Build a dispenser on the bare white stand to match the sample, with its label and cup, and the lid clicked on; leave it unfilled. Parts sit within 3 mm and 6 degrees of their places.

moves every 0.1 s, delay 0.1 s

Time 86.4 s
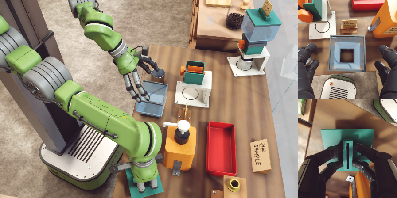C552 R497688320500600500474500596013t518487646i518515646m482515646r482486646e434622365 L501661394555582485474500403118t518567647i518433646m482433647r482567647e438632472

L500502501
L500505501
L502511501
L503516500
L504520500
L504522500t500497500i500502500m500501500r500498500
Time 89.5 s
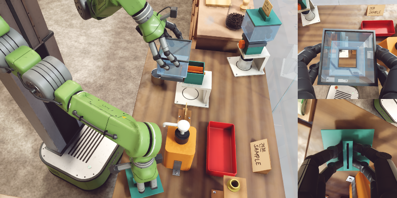C552 R497688320500600500474500596013t518487646i518515646m482515646r482486646e434621365 L524631403559580491480503402091t518555647i518449647m482448647r482555646e449625461

L538485523501498499500
L531490518
L523495514500499498500
L513499509
L506502505
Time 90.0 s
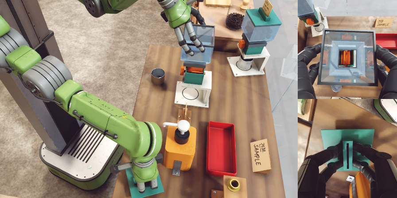C552 R497688320500600500474500596013t518487646i518515646m482515646r482486646e434621365 L541626411560580493483504402091t518555647i518449647m482448647r482555646e458621459

L501502502
L499502501
hold
hold
hold
L498502502
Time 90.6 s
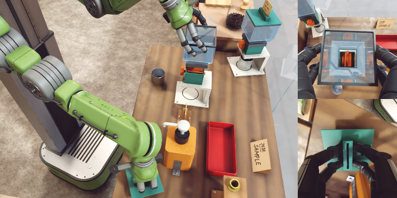C552 R497688320500600500474500596013t518487646i518515646m482515646r482486646e434621365 L542627412560579493483504402091t518555647i518449647m482448647r482555646e459622460

L497506503500499499500
L497512502
L498516501
L499517501
L499514501
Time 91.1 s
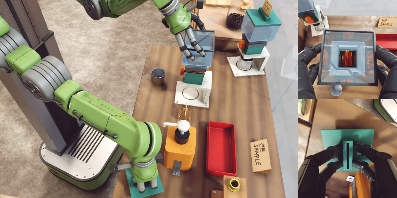C552 R497688320500600500474500596013t518487646i518515646m482515646r482486646e434621365 L542633412561579493484504401091t518555647i518449647m482448647r482555646e457625461

L499509501
L499505501
L500502502
L501501503
L501501504499500501500
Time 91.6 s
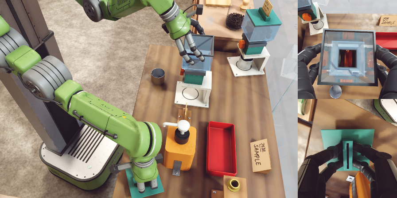C552 R497688320500600500474500596013t518487646i518515646m482515646r482486646e434621365 L542637412561579493484504401091t518555647i518449647m482448647r482555646e456628462

L501502503497500503500
L502502503497500504500
L501501503498500503500
L500500503
L499499502499500501500
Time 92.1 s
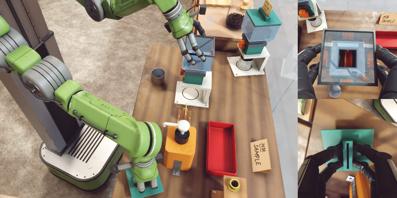C552 R497688320500600500474500596013t518487646i518515646m482515646r482486646e434621365 L543638413557582491484500401091t518555647i518449647m482448647r482555646e458627463

L499499501
hold
R499498501
R497494501500499500500 L499501501
R495489501499498500500 L499503500
R493480501499496500500 L498504500
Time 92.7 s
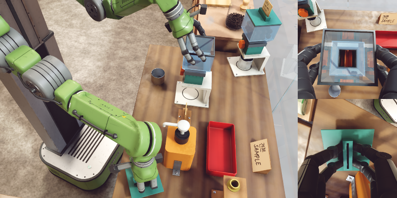C552 R497687321500600500473500596013t518487646i518515646m482515646r482486646e434621365 L544638413556582490484500401091t518555647i518449647m482448647r482555646e458627463

R490472502499494499500 L498503501t500492501i500516500m500515500r500481501
R486461502498492498500 Lt500497500i500505500m500505500r500494500
R483454503498490498500 Lt500501500i500499500m500499500r500501500
R482449503497489497500 Lt500501500i500499500m500499500r500501500
R483449504496489497500t500513495r500519491 L500499501t500502500i500498500m500498500r500502500
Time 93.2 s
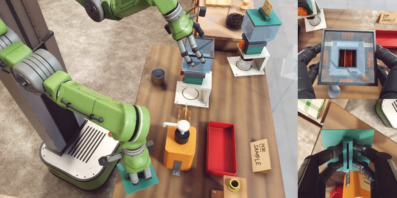C552 R492671321503600497462504592013t518487646i518515646m482515646r482486646e427617368 L543640413557582490484500401093t518557647i518448647m482447647r482556646e458628463

R488449508496489497500e488485508 L499497501t500502500i500498500m500498500r500502500
R495452513497489497500 L498493501t500505500i500493500m500494500r500505500
R503455520497489498500 L496487502t500506499i500491500m500492500r500506500
R509458525497488498500 L493481502t500504499m500493500
R516459530497488497500 L487478502
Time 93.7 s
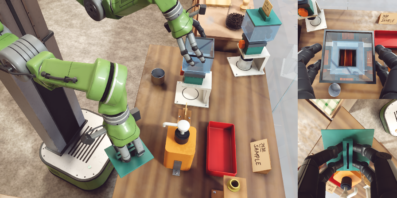C552 R488646326510599491445513583013t518487647i518515646m482515646r482486646e421609373 L543637413557582490484500401105t518562647i518441647m482441647r482561646e458627463

R521462534498489497500 L480478502500500499500t500492500i500503500m500502500r500496500
R523464536498489498500 L470482501499500495500t500486500i500509500m500509500r500490500
R523465537499489498500 L463489501499500490500t500486500i500512500m500511500r500487500
R523468538499489498500 L459500504499500487500t500492500i500512500m500511500r500487500
R523474539500489499500 L458512507498500487500i500505500m500509500r500494500
